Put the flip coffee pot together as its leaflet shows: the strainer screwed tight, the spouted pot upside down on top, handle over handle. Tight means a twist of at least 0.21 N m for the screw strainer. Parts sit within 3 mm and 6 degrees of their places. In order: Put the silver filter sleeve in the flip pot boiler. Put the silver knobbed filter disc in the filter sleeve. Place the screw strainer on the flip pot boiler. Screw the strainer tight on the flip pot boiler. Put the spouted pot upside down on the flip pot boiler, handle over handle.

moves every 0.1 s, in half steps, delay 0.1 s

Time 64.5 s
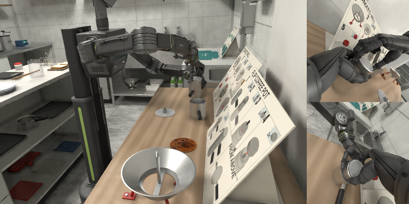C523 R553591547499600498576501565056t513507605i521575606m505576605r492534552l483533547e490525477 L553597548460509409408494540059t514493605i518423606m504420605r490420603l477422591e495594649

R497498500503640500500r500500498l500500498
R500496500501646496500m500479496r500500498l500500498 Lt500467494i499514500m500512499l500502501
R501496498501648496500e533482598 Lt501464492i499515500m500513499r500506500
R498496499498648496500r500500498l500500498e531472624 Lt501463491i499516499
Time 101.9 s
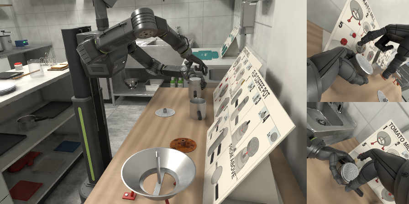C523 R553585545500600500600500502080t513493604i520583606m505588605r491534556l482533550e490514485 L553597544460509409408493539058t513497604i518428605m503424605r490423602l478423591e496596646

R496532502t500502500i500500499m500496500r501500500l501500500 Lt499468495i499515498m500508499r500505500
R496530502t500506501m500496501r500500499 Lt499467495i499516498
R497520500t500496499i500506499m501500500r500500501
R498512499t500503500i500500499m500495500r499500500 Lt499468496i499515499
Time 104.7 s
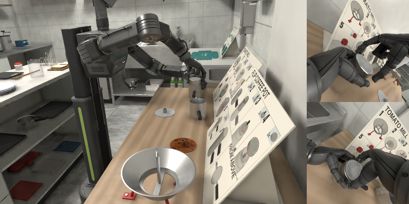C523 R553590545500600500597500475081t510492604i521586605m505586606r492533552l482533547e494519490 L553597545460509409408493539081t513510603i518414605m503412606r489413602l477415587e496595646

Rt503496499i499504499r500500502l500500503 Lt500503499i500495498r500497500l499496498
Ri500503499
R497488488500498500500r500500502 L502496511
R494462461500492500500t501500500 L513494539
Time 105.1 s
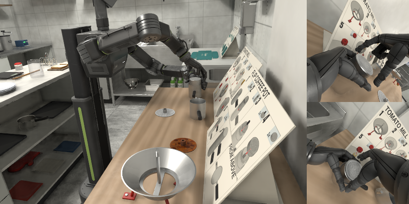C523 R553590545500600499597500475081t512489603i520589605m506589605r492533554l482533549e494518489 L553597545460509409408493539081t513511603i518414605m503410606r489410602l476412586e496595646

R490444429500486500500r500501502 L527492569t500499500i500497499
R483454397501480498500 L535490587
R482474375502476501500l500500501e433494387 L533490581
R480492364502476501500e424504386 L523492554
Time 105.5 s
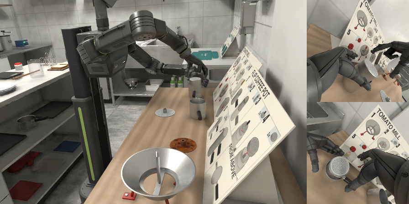C523 R551583528500600500599500486081t513489603i520589604m505589605r492534556l482533550e486515475 L559596559460509409408493539081t513511603i518412605m503410606r489410602l476412586e494594651

R480498360500474500500e418512391 L510494524
R480500360500474500500e415518399
R479498362500474500500e412520409
R479500362500474500500e414526421
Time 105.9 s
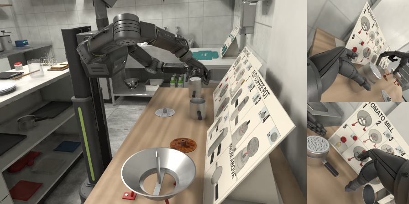C523 R548583508500600500600500500081t513489603i520589604m505589605r492534556l482533550e472517458 L560595561460509409408493539081t513511603i518412605m503410606r489410602l476412586e494593652

R481506365500474500500e418526433
R483524374500476500500e429536444
R484532392500480500500
R489530430
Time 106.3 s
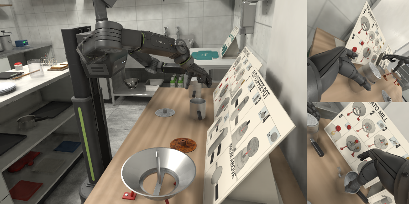C523 R545586487500600501599500514081t513489603i520589604m505589605r492534556l482533550e459523447 L560595560460509409408493539081t513511603i518412605m503410606r489410602l476412586e494594652

R494516464497494500500
hold
hold
hold
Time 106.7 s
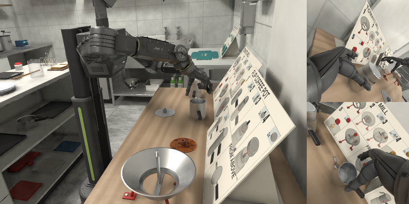C523 R545588482500600500599500516081t513489603i520589604m505589605r492534556l482533550e457525446 L560595561460509409408493539081t513511603i518412605m503410606r489410602l476412586e494594652

R497498500
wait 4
R498498503 L500500503
hold
hold
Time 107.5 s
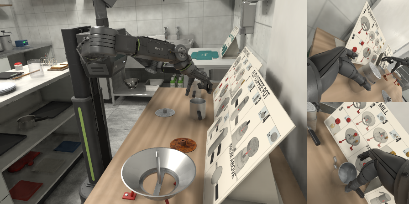C523 R545588482500600500599500516081t513489603i520589604m505589605r492534556l482533550e457525446 L560596561460509409408493539081t513511603i518412605m503410606r489410602l476412586e494594651

hold
R496522505
R497546508
R497564508
R498566503e511538498
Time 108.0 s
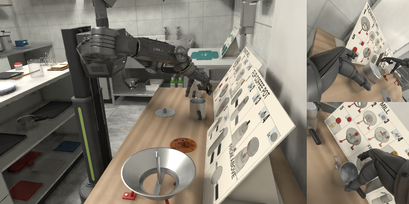C523 R545594483500600500599500516081t513489603i520589604m505589605r492534556l482533550e458527446 L560596561460509409408493539081t513511603i518412605m503410606r489410602l476412586e494594651

R497552500e511540498
R497536500501500498500t500508501i500497501m500497500e508532499
R497520500t500513501i500492501m500492500e503512500
R497512500t500516501i500488501m500488500e506508502
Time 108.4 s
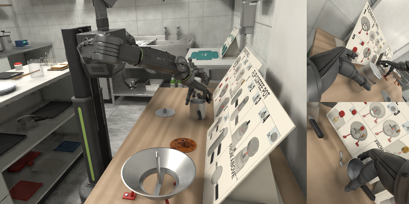C523 R545601483500600500599500516077t513496604i520585605m505586605r492534556l482533550e459532445 L561596561460509409408493539081t513511603i518412605m503410606r489410602l476412586e494593651

Rt500508500i500488500m500488500
Rt500502500i500496500m500497500
Rt500511501i499500501m500498500r500500499l501500499
Rt500520499i499496501m500494500r500500497l501500498 L497498500
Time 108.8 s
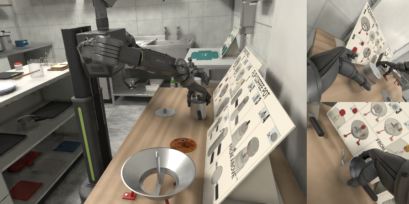C523 R545602483500600500599500516066t513502604i520580606m505580605r492534555l482533550e459532445 L561596561460509409408493539081t513511603i518412605m503410606r489410602l476412586e494593651

Rt501527498i499491501m500491500
Rt501524498i499489501m500489500l501500498
R496476505501498496500t501524497i499488500m500487499r499500498l500500498 L494480495506506502500
R491438513503496485500r499500498l500500498 L482444487515512506500
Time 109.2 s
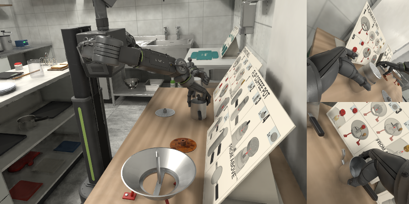C523 R545600483501600500599499517063t513504604i520579605m505581605r492534552l483533547e459532445 L560594560459510409409492540081t513511603i518412605m503410606r489410602l476412586e494593652

R484414523504492474500i499488501r500500498l500500498 L474410478525520510500
R475422531507490463500r500500498l500500498 L466390475531522512500
R473442537506488457500 L466384473533524512500
R472458539508486454500r500500498l500501498 L466384473533526512500e568406495
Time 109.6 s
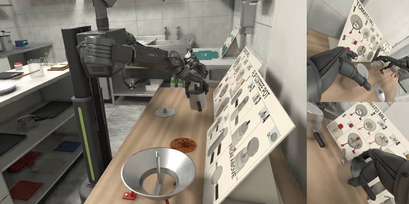C523 R542589488518598503596481521063t513504604i520579606m505580605r492534550l482533545e450532442 L555580557449519416414480548081t513511603i518412605m503410606r489410602l476412586e503580655

R473464540508486454500 L467386471533526512500
R472466542508486454500 L467386471533526512500
R472466542508486454500r500501498l500501499 L467384471533524512500
R472466542510486453500 L465384470533526512500
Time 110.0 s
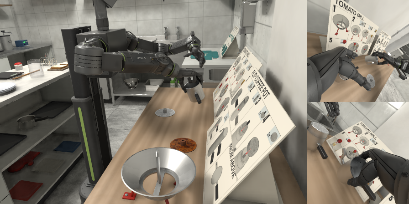C523 R539582495546588510584453527063t513504604i520579606m505580605r492534548l482534544e442539439 L549559552434531431425463555081t513511603i518412605m504410606r489410602l476412586e514566651

R473468540510486453500 L467384471533526512500e555392441
R473468540508486451500 L465386470533526512500e548374441
R473468540508486451500r500501499e480534500 L470404476527520510500e533380455
R473468540508486451500e479550502 L481438486e518422471
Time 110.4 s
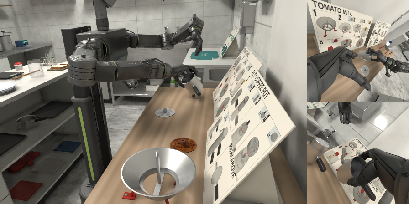C523 R536577501564575517569434530063t513504604i520579606m505580605r492535547l482535543e436547438 L544543548424537446435449556081t513511603i518412605m503410606r489410602l476412586e522547642

R475468541510486453500e483550503 L490472497508506503500
R474470543508486454500 L496492502
R478470541507488453500
R477470542508488451500
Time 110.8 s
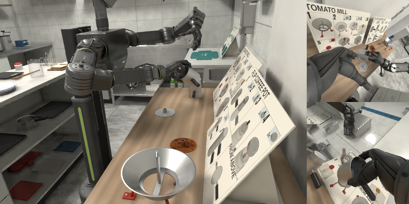C523 R532572508580555526547417531063t513504604i520579606m505580605r492536547l482535543e433554438 L543540547422538449437446556081t513511603i518412605m503410606r489410602l476412586e523542640

R478470541508486451500
R478468541508486451500
R477468542508486451500
R477470542508486451500
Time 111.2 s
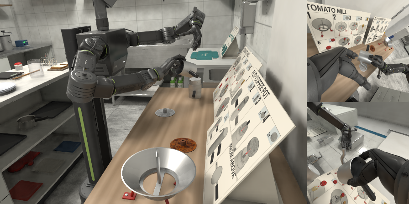C523 R529565516590527535517406530063t513504604i520579606m505580605r492536547l482535543e434561440 L543540547423538449437446556081t513511603i518412605m503410606r489410602l476412586e523542640

R478470544508486451500e534532515
R479470542508486451500
R479470542508486451500
R479470542508486454500
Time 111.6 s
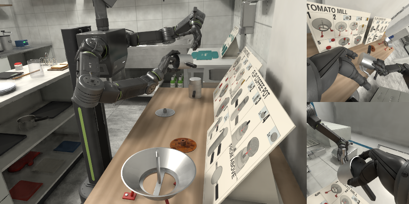C523 R526560522591504541492404526063t513504604i520579606m505580605r492536547l482535543e440567442 L543540547423538449437446556081t513511603i518412605m503410606r489410602l476412586e523543640

R479470542508486454500t500525498i499489501
R479468542507486453500
R481470540507486453500
R481470540508486454500
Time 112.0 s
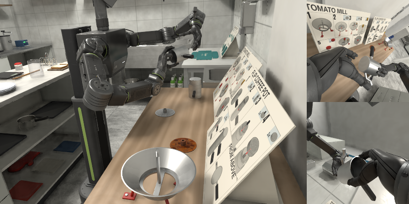C523 R523554528585478548465409521063t513504604i520579606m505580605r492536547l482535543e447571446 L543540547423538449437446556081t513511603i518412605m503410606r489410602l476412586e522543640

R485476534507490463500
R491482523505494476500
R495490511502496487500
hold
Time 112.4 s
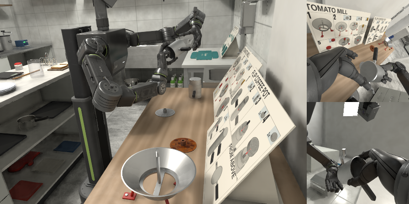C523 R521551533578463551449415516063t513504604i520579606m505580605r492536547l482535543e453574450 L543540547423538449437446556081t513511603i518412605m503410606r489410602l476412586e523543640

hold
R497498500
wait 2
L477506488486498492500e494514515
L454512474473498486500e488526531
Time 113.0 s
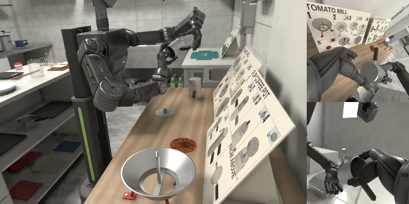C523 R521551533577462551448416515063t513504604i520579606m505580605r492536547l482535543e453574450 L542541546423537448436449558081t513511603i518412605m503410606r489410602l476412586e522543641

L437518464473500486500
L435522463
L449518468
L463514476498500499500t500496502i500503501m500503500r500503500l500502501
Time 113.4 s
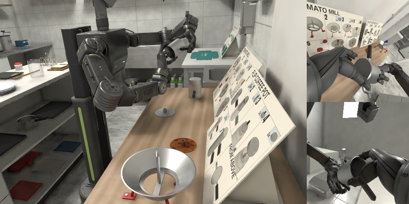C523 R521551533577462551448416515063t513504604i520579606m505580605r492536547l482535543e453574450 L533544541425536444434458562081t513511603i518412605m503410606r489410602l476412586e521547644

L479508485t500490502i500508501m500508500r500509500l500506503
L487504493t500487501i500512500m500511499r500512500l501508504
Lt500501500i500501500m500511499r500512500
Li500497499m500511500r500505500l500506503
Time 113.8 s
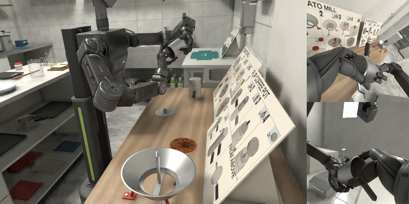C523 R521551533577462551449416515063t512503604i520578606m505580605r492536547l482535543e453574450 L531545539425536444433459562078t513509602i518418605m503419605r489422602l477419589e521547644

Lt500490504i500499501m500500501r500499500l500501500
Lt500481504i500507502m500500501
Lt500474503i499513503m500502500
Lt500479502m500506499
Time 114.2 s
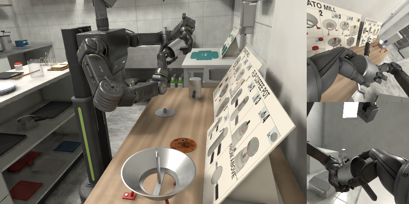C523 R521551533577462551449416515063t512503604i520578606m505580605r492536547l482535543e453574450 L531545539425536444433459562071t513501606i518414605m503420606r489421602l478423591e521547644

Li499514502m500508499r500501500l499498499
Lt500484501i499516502
hold
Lt499484501i500510502m501508500
hold
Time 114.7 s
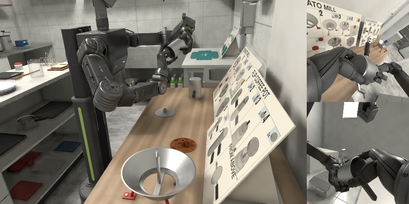C523 R521551533577462551449416515063t512503604i520578606m505580605r492536547l482535543e453574450 L531545539425536444433459562067t513500606i517419606m503421605r489422602l477424591e521547644

hold
hold
Rt503525498
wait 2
L496500499t500480501i499514502
L494500498m500508500
hold
Lt499479501
hold
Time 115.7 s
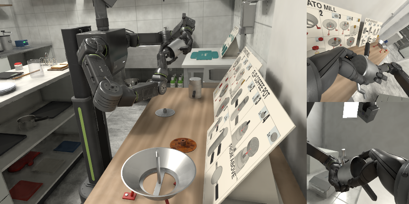C523 R521551533577462551449416516065t513502604i520579606m505580605r492536547l482535543e453574450 L531545539426536444433459562067t512500606i518418606m503421606r489422602l477423591e521547644

hold
R499498502500500500500t501513500i499495500m500494500
Rt501500500i500499500m500499500
R497498500t500499500i500501500m500501500
Rt500499500i500502500m500502500
Rt500499500i500503500m500503500
Rt500498500i500503500m500503500
Rt500493500i500505500m500504500r500500502l500500501 Lt501480501i499514502m501509500
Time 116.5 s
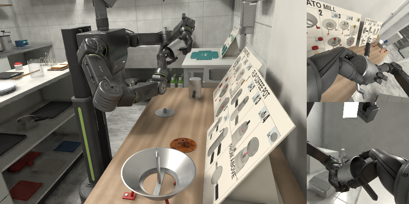C523 R521551533577462551449416515070t513500604i521581606m505583605r492536547l482535543e453574450 L530545539425536444433459562067t511499606i518418606m503421606r489422602l477422591e521547644

Rt500493500m500501500r500499503l501498503
Rt500496500i499501500r500498506l500498505
Rt500501500l500499502
R484506491t500496499i499504499m500505500l500500501
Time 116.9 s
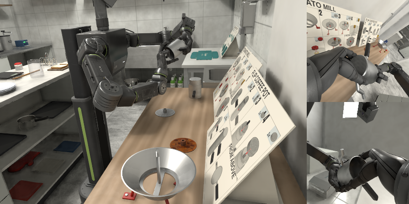C523 R521551533577462551449416515079t513493604i520585606m505584605r492534552l482533547e453574450 L530545539425536444433459562067t511499606i518418606m503421606r489422602l477422591e521547644

R457520471r500500502l500500501 Lt502481502
R433530449t500496499r500500502l501499502 L503502502500504493500
R422534434 L515510506504510478500
R422532424r500500502 L526518509507516466500
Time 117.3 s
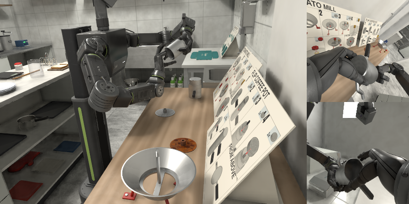C523 R512555526577463551449416516081t513489603i520590604m505589605r492534554l482532549e444572445 L531546539426539446433461563068t512500606i518419606m503420606r489422602l477422591e521547644

R424530420l500500501 L533522512508520459500
R439524434 L537524514509522457500t502482501m501511499
R461514459 L535524516510522455500
R483504483 L534526515510522455500
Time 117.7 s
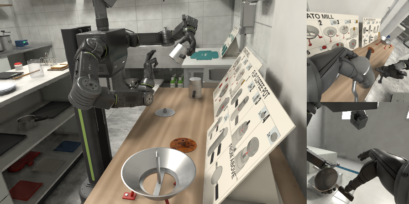C523 R503559515578463551449415516081t513489603i520590604m505589605r492534556l482532549e432565441 L537550541431556455433472569067t512499606i518419606m502420606r489422602l477422591e522547641

L534526515510522455500
L534526515507522456500
L534526515507520456500
L532526513508520454500t500481501m502509500
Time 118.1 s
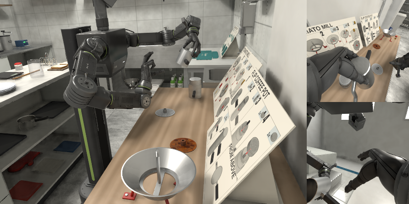C523 R502559514577462551449416515081t513489603i520590604m505589605r492534556l482532549e431565441 L543555543442575467437485576066t513499606i518420607m502421606r489422602l477422591e523546639

L532526513510522455500e502492494
L532526513510522455500e500492500
L534526515510522455500
L533534516509520457500
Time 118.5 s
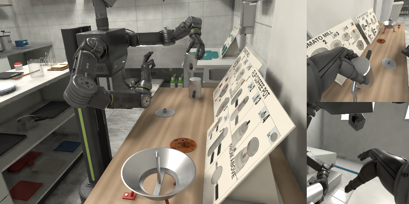C523 R502559514577462551448416515081t513489603i520590604m505589605r492534556l482532549e431565441 L550560546460589477444496583066t513499606i518420607m503421606r489422602l477422591e523545639

L531544515509520457500
L523546512506518465500
L514534508505512476500
L506516505
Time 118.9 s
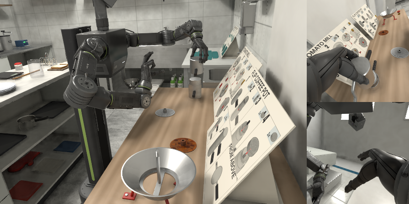C523 R502559514577462551449416515081t513489603i520590604m505589605r492534556l482532549e431565441 L556568548480597485455505589066t513499606i518420607m503421606r489422602l477422591e522547640

hold
hold
Lt499482501m502510499
L498498503
